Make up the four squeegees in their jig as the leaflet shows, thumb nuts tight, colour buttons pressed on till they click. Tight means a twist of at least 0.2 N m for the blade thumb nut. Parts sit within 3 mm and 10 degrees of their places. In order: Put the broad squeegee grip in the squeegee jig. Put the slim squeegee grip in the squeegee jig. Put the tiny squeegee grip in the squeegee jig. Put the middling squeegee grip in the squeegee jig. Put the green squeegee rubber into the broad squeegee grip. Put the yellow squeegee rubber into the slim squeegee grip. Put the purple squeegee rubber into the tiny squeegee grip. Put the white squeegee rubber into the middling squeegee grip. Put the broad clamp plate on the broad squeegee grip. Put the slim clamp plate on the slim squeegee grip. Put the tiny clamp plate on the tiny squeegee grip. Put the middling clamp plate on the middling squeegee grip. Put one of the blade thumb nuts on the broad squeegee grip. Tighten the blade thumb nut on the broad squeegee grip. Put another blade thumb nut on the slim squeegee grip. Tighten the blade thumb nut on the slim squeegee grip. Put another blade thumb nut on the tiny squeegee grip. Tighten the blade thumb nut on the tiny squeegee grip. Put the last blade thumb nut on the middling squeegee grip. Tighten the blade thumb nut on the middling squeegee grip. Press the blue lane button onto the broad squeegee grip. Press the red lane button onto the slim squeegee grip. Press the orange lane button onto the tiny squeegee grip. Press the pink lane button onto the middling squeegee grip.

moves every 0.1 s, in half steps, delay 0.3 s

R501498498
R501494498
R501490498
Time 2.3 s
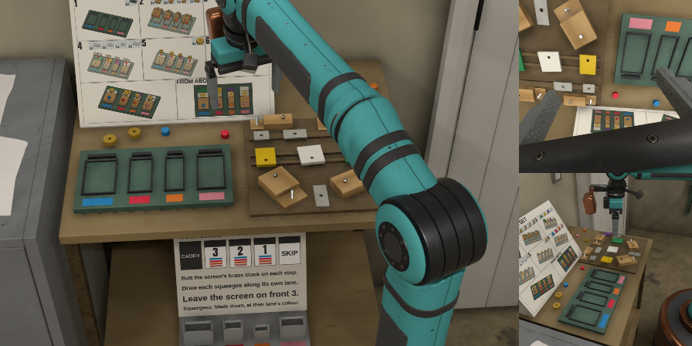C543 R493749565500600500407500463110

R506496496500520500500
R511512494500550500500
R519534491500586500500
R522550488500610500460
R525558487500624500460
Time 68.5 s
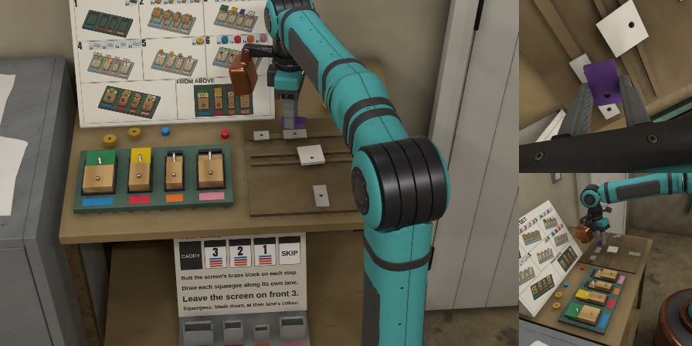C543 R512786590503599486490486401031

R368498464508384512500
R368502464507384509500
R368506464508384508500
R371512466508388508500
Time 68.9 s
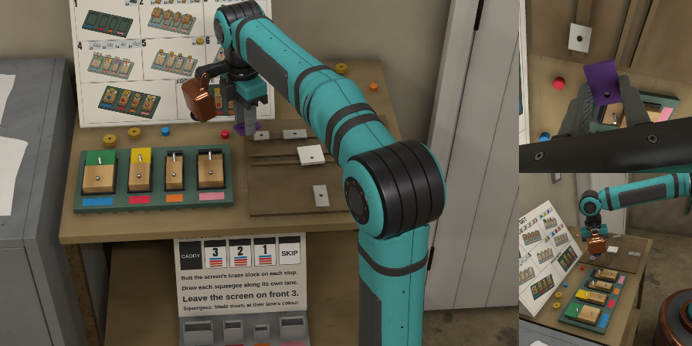C543 R492785584502600491550491414031

R395518471507408505500
R422524478505432504500
R460520487502462501500
R483510495
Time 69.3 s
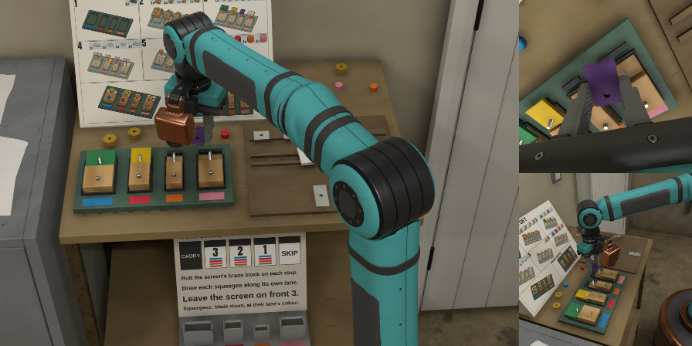C543 R466786578501600498597498475031

hold
hold
hold
hold
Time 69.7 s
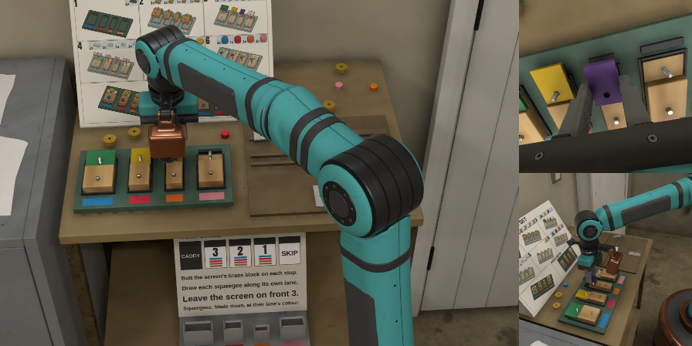C543 R455790575500600500600500506031

hold
R505496498
hold
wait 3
R502500501
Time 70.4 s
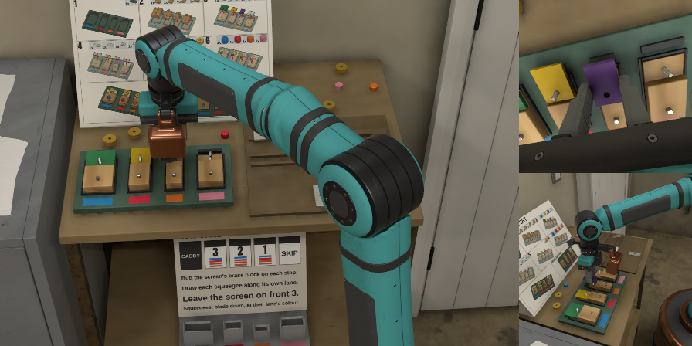C543 R456789575500600500600500506031

R502504501
R502508501
R503512499
R503518499502498501500
R503524499
R503526499
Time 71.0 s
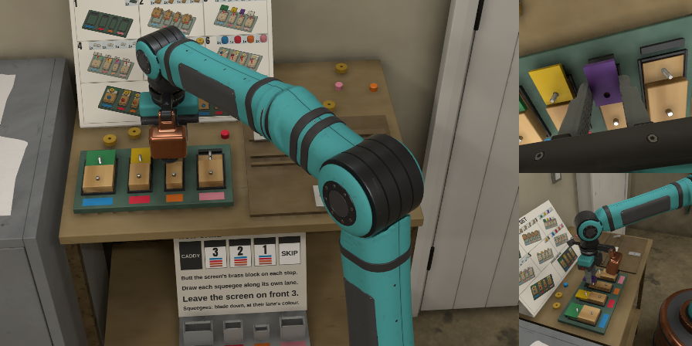C543 R456790575500600500600500506031

R503522499
R501512498
R501504498
hold
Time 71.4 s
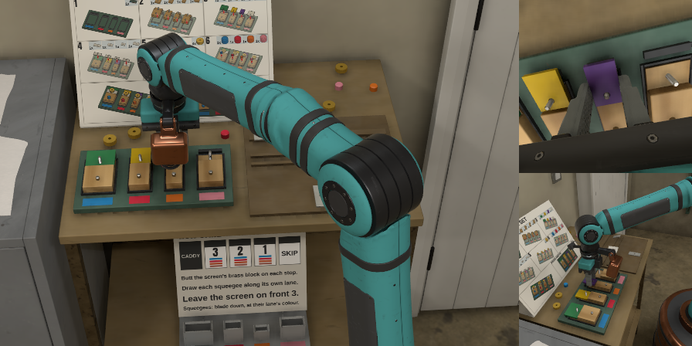C543 R456795575500600500600500507031

hold
R503500499500500500515
R503500499500500500509
hold
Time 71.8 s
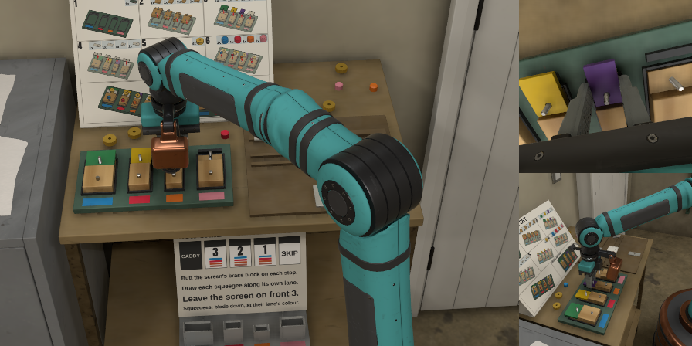C543 R456796575500600500600500507031

hold
R501496498
hold
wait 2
R503484499
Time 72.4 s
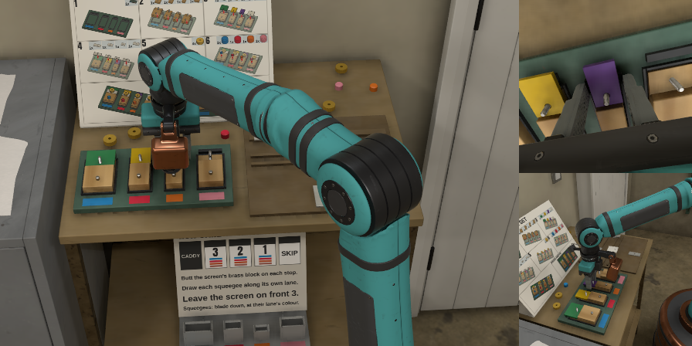C543 R456797575500600500600500507040

R503470499
R503456499
R504452500500506500500
R524456499500528500500
R546462500500556500517
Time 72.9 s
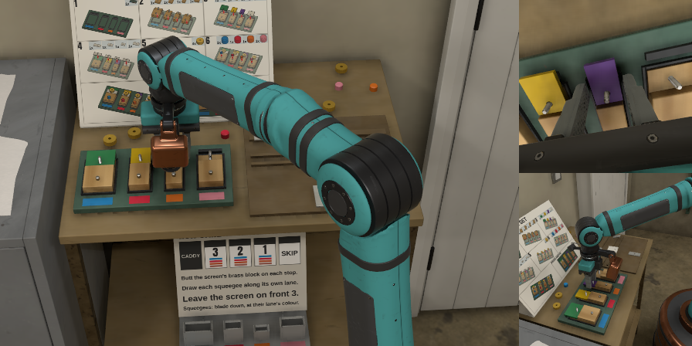C543 R456796575500600500600500507040

R574474500500586500500
R588482502500608500500
R596490503500618500500
R599494502500622500500
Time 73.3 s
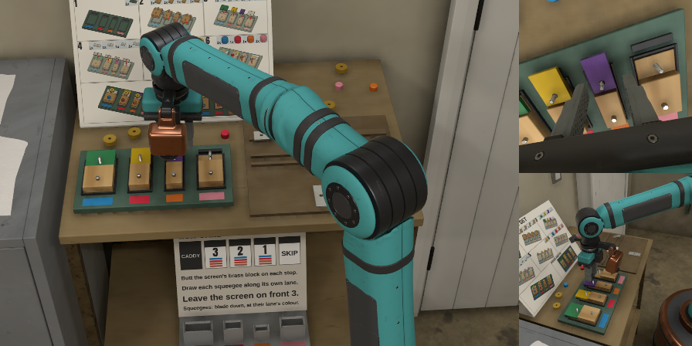C543 R459787575500600500600500493050

R600496500500622500500
R600498500500622500500
R600500500500622500500
R599502502500622500500
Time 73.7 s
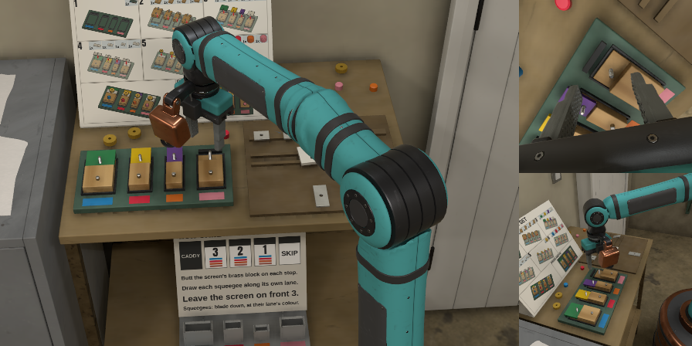C543 R475785576500600500573500432057

R599504502501622498500
R599504502501622498500
R598508500501622498500
R597510502501622498500
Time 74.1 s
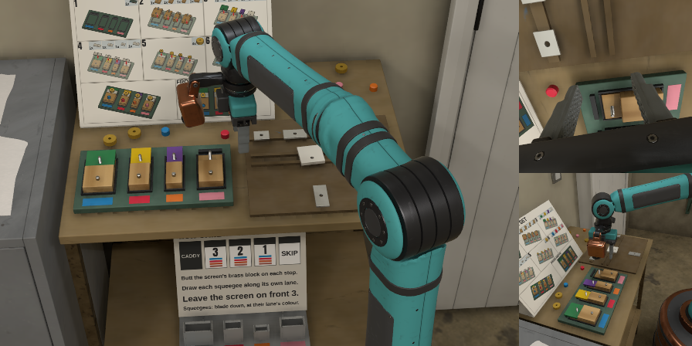C543 R490785576500600499517500401057

R598512500501622498500
R595516501501618498500
R582522500501602498500
R563526500501580498500
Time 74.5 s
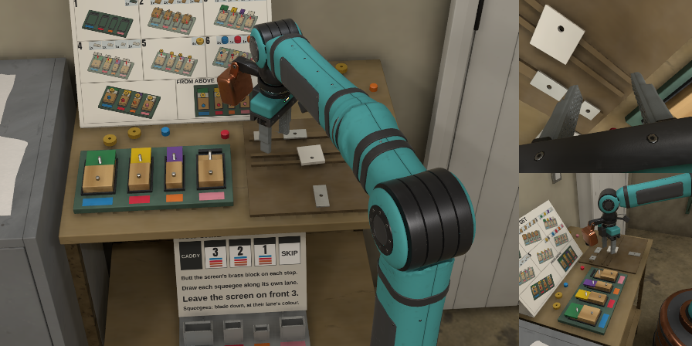C543 R509787577499600500438499422057

R537518500501546498500
R518508499501520498500
hold
hold
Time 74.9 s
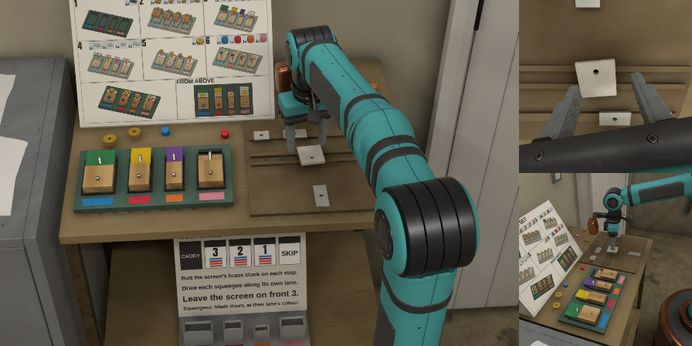C543 R522790577499600500405499470057

R498498499500500500500
hold
hold
R499508497
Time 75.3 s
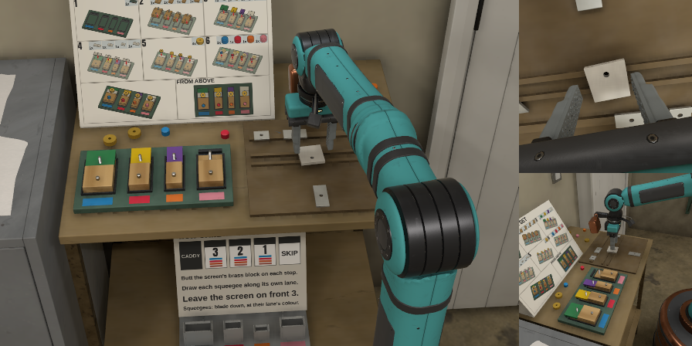C543 R526792577500600500401500484057

R499520497
R499526497
R499524497
R499518497
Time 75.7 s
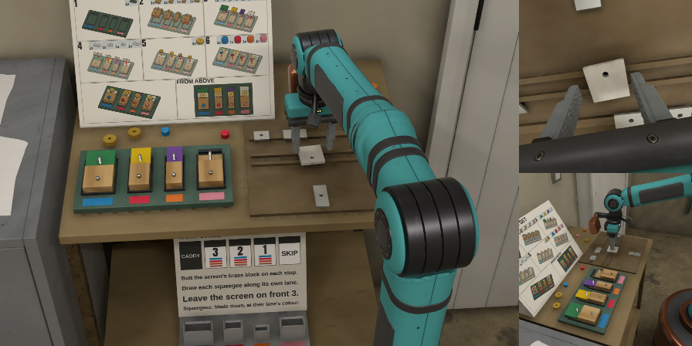C543 R526793577500600500401500485057

R499512497
R500506500
hold
hold
